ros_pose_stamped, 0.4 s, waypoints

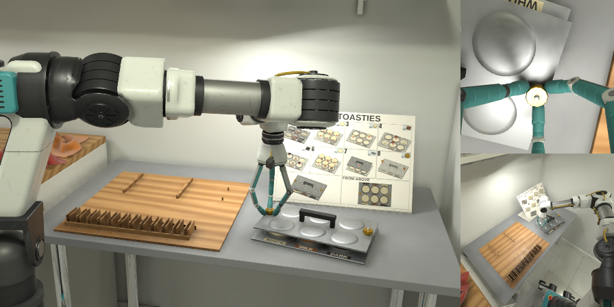R 430 -561 806, 0 0 -100, 64 76 0, 21, tips 0 -17 199, 14 8 199, -14 10 199. Base. Camera -870 -398 1421, 95 -4 -32, -3 -100 1
pose: {position: {x: 0.4302, y: -0.5614, z: 0.8062}, orientation: {x: -0.343, y: -0.939, z: -0.001, w: 0.002}}
gripper: {position: 0.0208}
thumb: {thumb_x: 0.0000, thumb_y: -0.0170, thumb_z: 0.1986}
index: {index_x: 0.0139, index_y: 0.0082, index_z: 0.1990}
middle: {middle_x: -0.0142, middle_y: 0.0098, middle_z: 0.1991}
base: {forward: 0.0000, left: 0.0000, turn_left: 0.000}

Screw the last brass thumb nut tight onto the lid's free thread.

pose: {position: {x: 0.4302, y: -0.5624, z: 0.8058}, orientation: {x: -0.752, y: -0.659, z: -0.001, w: 0.004}}
gripper: {position: 0.0059}
thumb: {thumb_x: 0.0000, thumb_y: -0.0079, thumb_z: 0.1958}
index: {index_x: 0.0018, index_y: 0.0010, index_z: 0.1948}
middle: {middle_x: -0.0033, middle_y: -0.0017, middle_z: 0.1942}
